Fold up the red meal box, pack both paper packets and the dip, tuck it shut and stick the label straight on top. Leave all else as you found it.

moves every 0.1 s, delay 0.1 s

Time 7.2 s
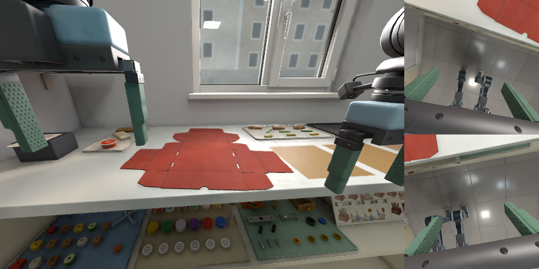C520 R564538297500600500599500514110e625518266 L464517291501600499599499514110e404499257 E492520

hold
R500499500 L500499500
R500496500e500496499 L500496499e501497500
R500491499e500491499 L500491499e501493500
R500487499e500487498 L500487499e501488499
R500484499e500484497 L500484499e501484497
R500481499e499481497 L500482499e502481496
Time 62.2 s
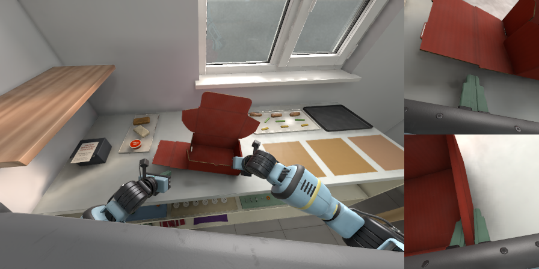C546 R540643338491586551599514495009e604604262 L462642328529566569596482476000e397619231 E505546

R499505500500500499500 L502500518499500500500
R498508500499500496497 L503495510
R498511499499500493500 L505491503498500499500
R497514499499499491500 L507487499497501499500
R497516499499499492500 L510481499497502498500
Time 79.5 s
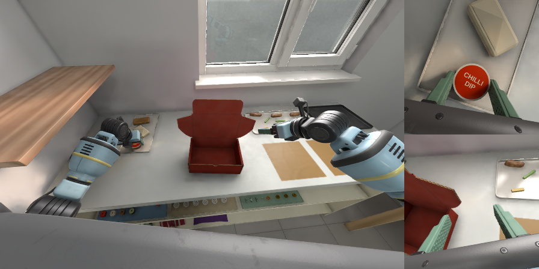C546 R568602359470568567591500541075e627579259 L409643369493593537598500519059e396605274 E505546

L500488500500500500496
L500482500500500500505
L500482500
L500488500
hold
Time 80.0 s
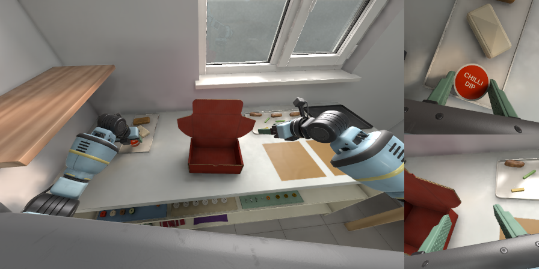C546 R568602359470568567591500541075e627579259 L409636369493593537598500519057e395603275 E505546

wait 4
L500499500
hold
hold
hold
L511494496500501500500
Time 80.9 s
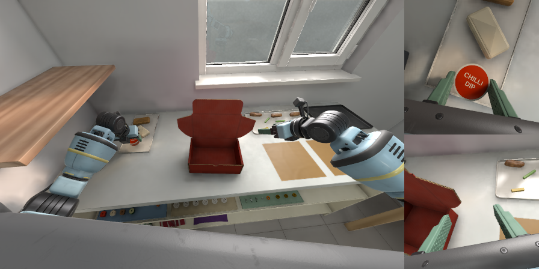C546 R568602359470568567591500541075e627579259 L409635369493593536598500519057e395603276 E505546

L524487492
L536481488500502500500
L544478486500503499500
L547478485500503499500
L549481486499503500500
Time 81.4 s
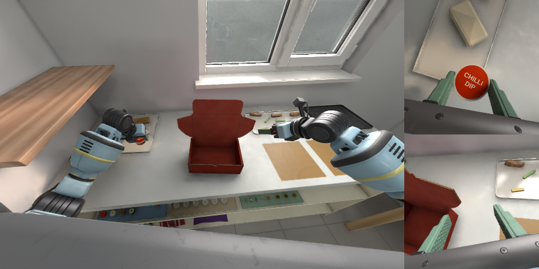C546 R568602359470568567591500541075e627579259 L423628364494593537599500516057e399605277 E505546

L551485486499503500500
L552489486500503500500e523502511
L553492487500502500500
L553495487500502499500
L554496489500503499500
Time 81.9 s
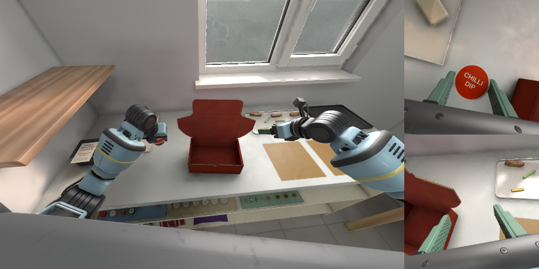C546 R568602359470568567591500541075e627579259 L450620356496593537599500511057e411606283 E505546

L554498489499503500500
L554499490499503500500
L554500491500503499500
L554501491500503499500
L554500491500503500500
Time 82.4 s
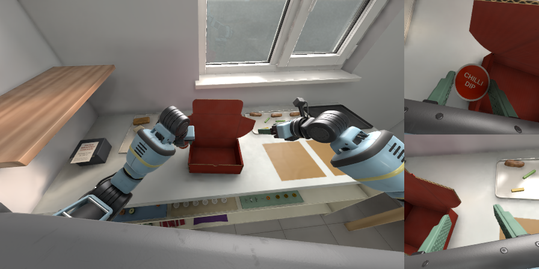C546 R568602359470568567591500541075e627579259 L480619351498593537600500505057e430607287 E505546

L555500490500503500500
L556500490500503500500
L555500491500503499500e536490503
L552503491500503499500
L541514493
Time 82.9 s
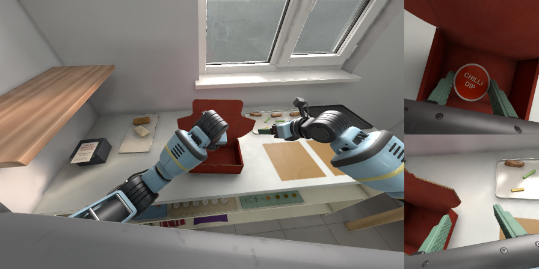C546 R568602359470568567591500541075e627579259 L509619346500593537600500500057e451603289 E505546

L528527495500502500500
R500500500 L514537497
L504540499
L500535500
L499526500
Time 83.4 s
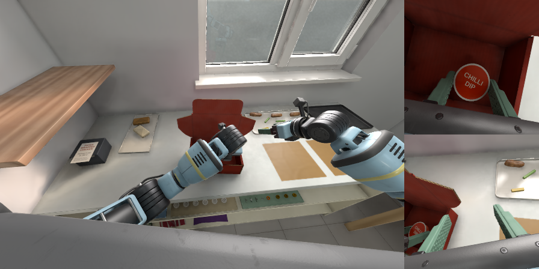C546 R568602359470568567591500541075e627579259 L523633344501593537600500498057e459604284 E505546

L499519500
L500516500500500500510
L500509500500500500509
hold
hold
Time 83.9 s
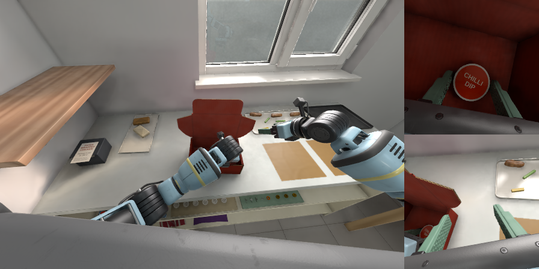C546 R568602359470568567591500541075e627579259 L523643344501593537600500498066e458607282 E505546

hold
hold
L500486500501498500500
L500470500501495500500
L500455501501492500500e507486511
L495451502501490500508
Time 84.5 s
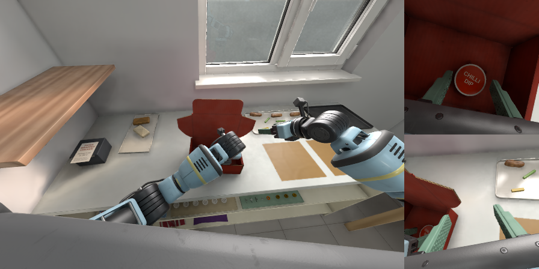C546 R568602359470568567591500541075e627579259 L523635344499593538600500502066e459606283 E505546

L478460504501490500500
L459478506501489500500
L446489509502489500500
L443496510501490500500
L443500510501490500500
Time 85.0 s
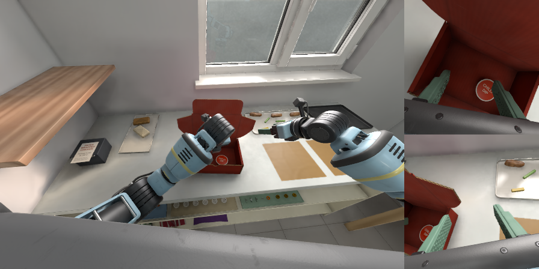C546 R568602359470568567591500541075e627579259 L504620347492591540598499522074e453604287 E505546

L443500510501490500500e463507499
L443500509501491501500e463505498
L443500510502491501500e465504497
L444501513502490500500e467503496
L446503516501490500500
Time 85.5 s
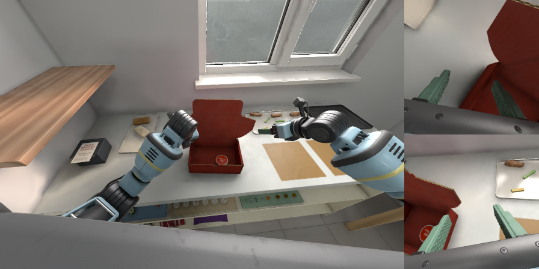C546 R568602359470568567591500541075e627579259 L474620352485590540592498539074e434608285 E505546

L446505521501490500500
L448509523501490500500
L450510527502490500500
L452511530502490501500
L454512531502491501500
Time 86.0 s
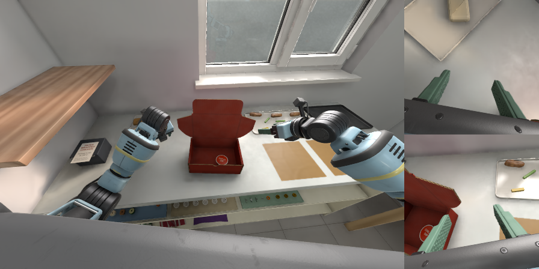C546 R568602359470568567591500541075e627579259 L446624364478590538583496555074e420608284 E505546

L454512532501491500500
L455511533502491500500e490485512
L456511534502491500500e492483514
L458510533502491500500e497481516
L462510531501492500500e500480518
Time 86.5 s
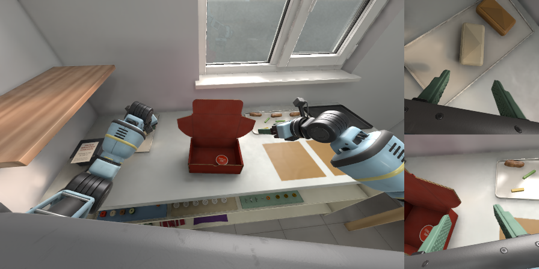C546 R568602359470568567591500541075e627579259 L421631382472589536572495569074e415601290 E505546

L470507525501493500500
L479506518501495500500
L490501510
L497500503
hold
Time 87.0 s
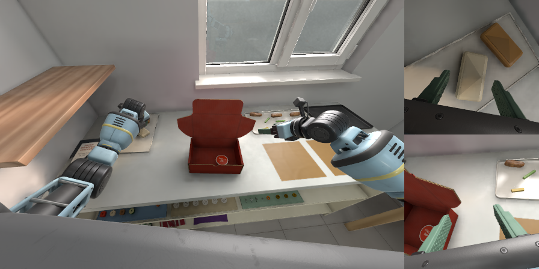C546 R568602359470568567591500541075e627579259 L408633392468589534565494575074e415592297 E505546

hold
hold
L501510503501499500500
L501520506
L500523506
L499518506500500500471
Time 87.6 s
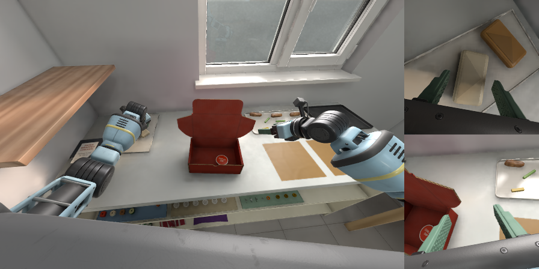C546 R568602359470568567591500541075e627579259 L408639394468588535565494576074e417592297 E505546

L498511503
L499504502
hold
L500500500
L500495500
